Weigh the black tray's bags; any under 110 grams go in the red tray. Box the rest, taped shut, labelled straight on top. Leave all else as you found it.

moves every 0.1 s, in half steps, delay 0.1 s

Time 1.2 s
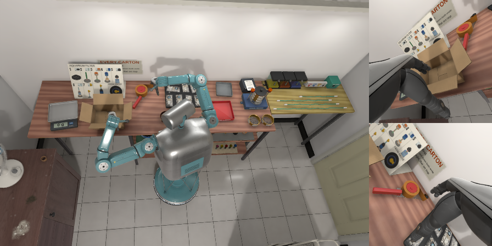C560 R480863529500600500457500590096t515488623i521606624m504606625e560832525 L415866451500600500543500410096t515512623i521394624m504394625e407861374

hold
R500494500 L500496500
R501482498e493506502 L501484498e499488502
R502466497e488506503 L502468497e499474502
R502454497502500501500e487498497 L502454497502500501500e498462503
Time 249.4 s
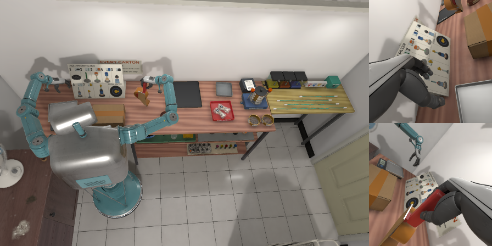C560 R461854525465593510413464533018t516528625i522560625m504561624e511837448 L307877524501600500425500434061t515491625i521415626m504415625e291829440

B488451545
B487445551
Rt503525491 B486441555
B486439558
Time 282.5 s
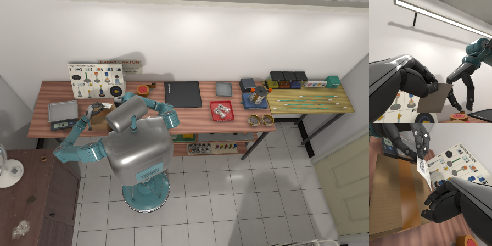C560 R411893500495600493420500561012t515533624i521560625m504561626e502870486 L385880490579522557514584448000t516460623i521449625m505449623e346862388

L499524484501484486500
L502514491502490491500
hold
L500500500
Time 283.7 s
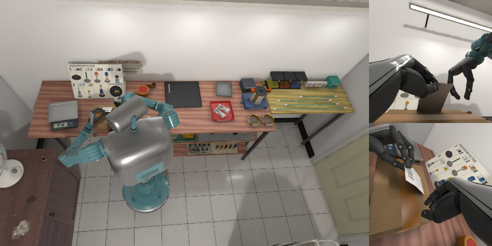C560 R411893500495600493421500561012t515533624i521560625m504561626e502870486 L385890486574514565528582450000t516460623i521449625m505449623e351869384

R452510496 L500524487493500499500
R444512497 L501524488493500499500
R442512496 L501524488494500498500
R442512496500502500500 L500522490496500499500
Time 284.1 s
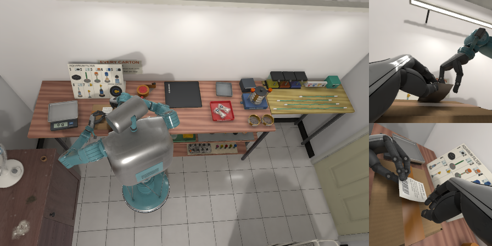C560 R402896499495600493420500561012t515533624i521560625m504561626e494869484 L385895483574517565529579446000t516460623i521449625m505449623e352869383

R442512496 L501514493
R447514497
R461518498
R478524498
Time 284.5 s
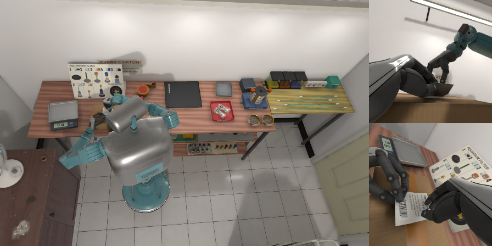C560 R391898499495600493421501561012t515533624i521560625m504561626e483867482 L385898482574518564529578445000t516460623i521449625m505449623e352870382

R492528501
R497526500
R501522498
hold
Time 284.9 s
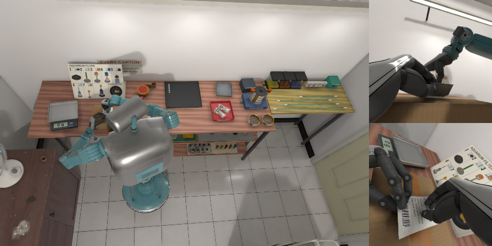C560 R387902499495600493421500561013t515533624i521560625m504561626e480867480 L385899482574519565529578444000t515460624i521449625m505449622e352870382

hold
Rt501500500 L499500502500500500500
hold
hold
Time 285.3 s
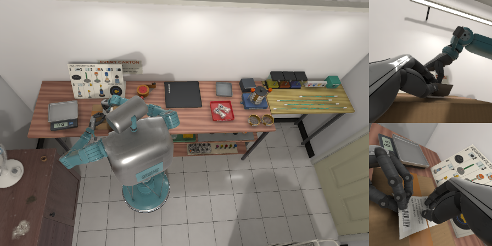C560 R387902499495600493421500561013t514533624i521560625m504560625e480867480 L385899482574519565529578444000t515460624i521449625m505449622e353870382

Li499506498m500501500
Rt502501500 L499500502
Rm500501500
hold
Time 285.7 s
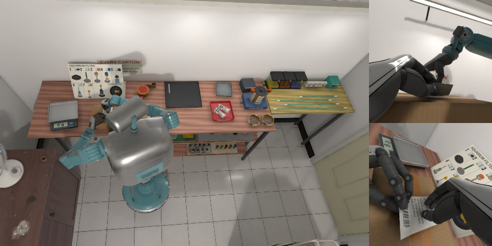C560 R387902499495600493421500561013t514532624i521560625m504560625e480867480 L385899482574519565529578444000t515460624i521449625m505449623e353870382

hold
Rt502501501 Lt502495499i500505498
Lt501499500i500501500m500501500
Rm500501501 Lt500501500i500499500m500499500
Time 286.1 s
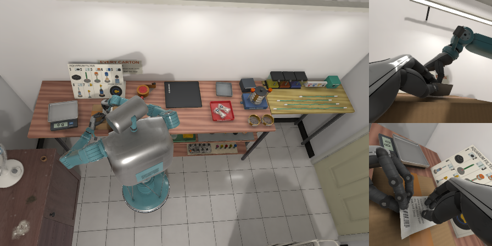C560 R387902498495600493421500561013t515533624i521560625m504560625e480867480 L385899482574519565529578444000t515461624i521449625m505449623e353870382

Li500498500m500498500
Rt503501500 Lt500502500i500498500m500497500
Lt501502500i500497500m500497500
Lt501507500i500491500m500493501
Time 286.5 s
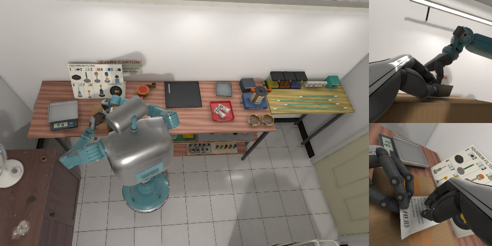C560 R387902498495600493421500561013t515533625i521560625m504560625e480867480 L385899482574519565529578444000t514463624i521447625m505448623e353870382

Lt501508500i500491500m500493502
Lt501508500m500493502
L500502500t501507500
Rm499501501
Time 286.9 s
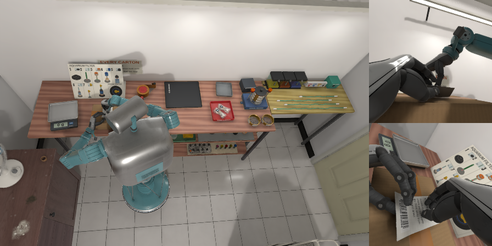C560 R387902498495600493421500561013t515533625i521560625m504560625e480867480 L385899482574519565529578444015t514469624i521439625m505440625e353870382

Rt503501499 Lt502504501
hold
Rm500502502 Lm499499500
Lt502502501
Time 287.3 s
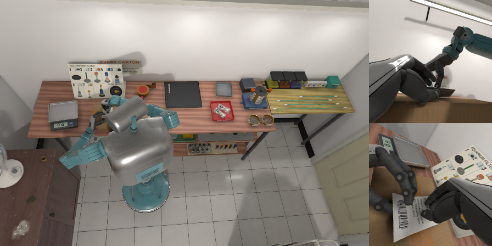C560 R387902499495600494421500561012t515533624i521560625m504560625e480868480 L385899482574519565529578444019t514472624i521438626m505438625e353870382

Lt502501501
hold
Rm500504502 L502498494t502500501
Rt500500501m500504503 L502492484t502500500
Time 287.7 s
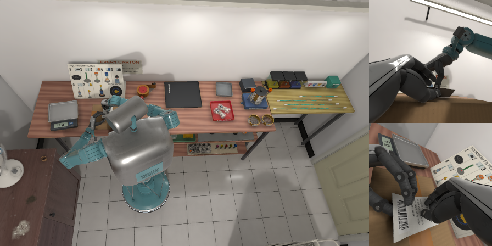C560 R386903499494600494421499561011t517534624i521560625m504559624e480868480 L385899482574519565529578444020t515472625i521438626m504437625e353870382

Rt499500500m500505503 L504490475
L499492472t502497500
Rt498499500m500505503 L500494474t499497500
Rm500506503 L498494476
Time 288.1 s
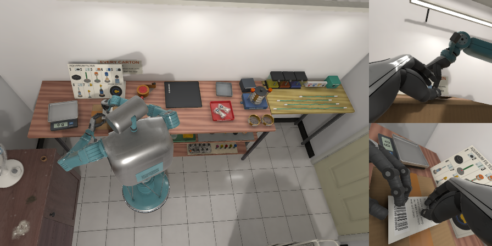C560 R387902499494600494421499561011t517534624i521560625m504559625e480868480 L386897477574519565529578444019t516472625i521438626m504437625e351869378

L501494476
L501494476
Rt498499501m500507504 L501496483
hold
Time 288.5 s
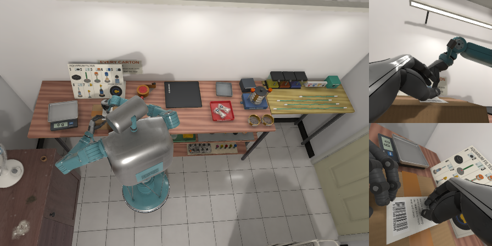C560 R387902499494600494421499561011t516534624i521560625m504559625e480868480 L386896472574519565529578444017t515469625i521438626m504437625e349867372

L500500500
Rm500508503
Rt498498500
hold
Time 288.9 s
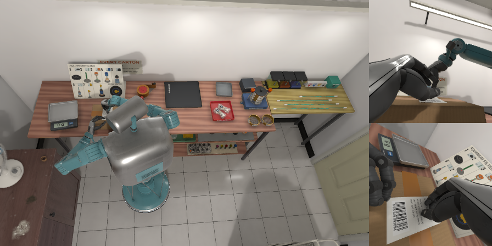C560 R387902499494600494421499561011t516534625i521560625m504559625e480868480 L386896471574519565529578444017t515469625i521438626m504437625e349867372

Rt497497500m500508504
L496502502
hold
Rt498497500m500509504
